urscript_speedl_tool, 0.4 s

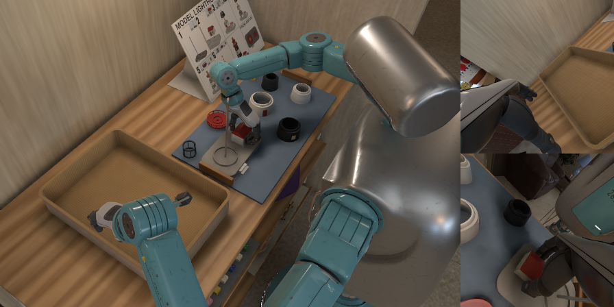R 76 922 856, -15 98 9, 84 18 -52, 53, tips 14 13 124, 21 80 126, 4 80 125. L -182 728 381, 0 100 0, 84 0 -54, 96, tips 15 12 123, 21 -106 124, 4 -106 125. Base. Camera 975, 3 77 64, 100 -4 0

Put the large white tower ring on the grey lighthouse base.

speedl(in_tool([0.008, -0.010, -0.049, -0.01, 0.04, 0.08]), a=5) # right
rq_move(84) # right
set_thumb([0.002, -0.014, 0.000]) # right
set_index([0.000, 0.014, 0.000]) # right
set_middle([0.000, 0.014, 0.000]) # right
speedl(in_tool([0.000, 0.000, 0.000, 0.00, 0.00, 0.00]), a=5) # left
rq_move(0) # left
set_thumb([0.000, 0.000, 0.000]) # left
set_index([0.000, 0.000, 0.000]) # left
set_middle([0.000, 0.000, 0.000]) # left
set_base([0.000, 0.000, 0.000])
